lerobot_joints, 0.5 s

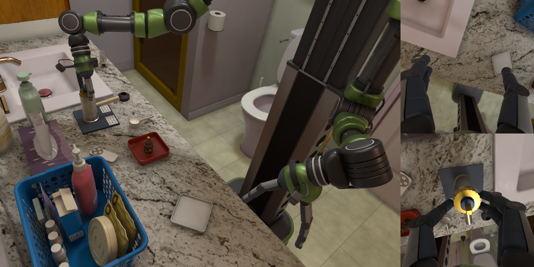R joints 29 39 49 31 -100 70, 615 -467 140, -2 -11 -99, -11 -99 11, 45, tips 0 -34 145, 12 30 147, -12 26 147. L joints 26 -5 118 49 -100 87, 478 299 216, 34 0 -94, 24 -97 9, 126, tips 0 75 145, 12 -74 147, -12 -74 147. Torso joints 831. Base. Camera 885 431 776, -52 -53 -67, -78 61 13
{"right_j1.pos": 28.8, "right_j2.pos": 38.5, "right_j3.pos": 49.0, "right_j4.pos": 31.3, "right_j5.pos": -100.1, "right_j6.pos": 69.8, "right_grip.pos": 35, "right_thumb_x.pos": 0.0, "right_thumb_y.pos": -33.5, "right_thumb_z.pos": 145.2, "right_index_x.pos": 11.5, "right_index_y.pos": 30.1, "right_index_z.pos": 146.6, "right_middle_x.pos": -11.5, "right_middle_y.pos": 26.2, "right_middle_z.pos": 146.7, "left_j1.pos": 26.1, "left_j2.pos": -4.7, "left_j3.pos": 118.4, "left_j4.pos": 49.0, "left_j5.pos": -99.8, "left_j6.pos": 86.7, "left_grip.pos": 100, "left_thumb_x.pos": 0.0, "left_thumb_y.pos": 75.2, "left_thumb_z.pos": 145.4, "left_index_x.pos": 11.5, "left_index_y.pos": -74.1, "left_index_z.pos": 146.5, "left_middle_x.pos": -11.5, "left_middle_y.pos": -74.1, "left_middle_z.pos": 146.5, "t1.pos": 831.1, "forward.pos": 0.0, "left.pos": 0.0, "turn_left.pos": 0.0}

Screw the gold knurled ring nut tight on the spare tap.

{"right_j1.pos": 29.1, "right_j2.pos": 34.2, "right_j3.pos": 56.1, "right_j4.pos": 33.6, "right_j5.pos": -87.9, "right_j6.pos": 93.6, "right_grip.pos": 18, "right_thumb_x.pos": 0.0, "right_thumb_y.pos": 4.5, "right_thumb_z.pos": 129.6, "right_index_x.pos": 11.5, "right_index_y.pos": 1.4, "right_index_z.pos": 137.2, "right_middle_x.pos": -11.5, "right_middle_y.pos": 1.7, "right_middle_z.pos": 137.8, "left_j1.pos": 25.8, "left_j2.pos": -4.5, "left_j3.pos": 118.2, "left_j4.pos": 48.9, "left_j5.pos": -99.6, "left_j6.pos": 86.9, "left_grip.pos": 100, "left_thumb_x.pos": 0.0, "left_thumb_y.pos": 75.2, "left_thumb_z.pos": 145.4, "left_index_x.pos": 11.5, "left_index_y.pos": -74.1, "left_index_z.pos": 146.5, "left_middle_x.pos": -11.5, "left_middle_y.pos": -74.1, "left_middle_z.pos": 146.5, "t1.pos": 831.0, "forward.pos": 0.0, "left.pos": 0.0, "turn_left.pos": 0.0}
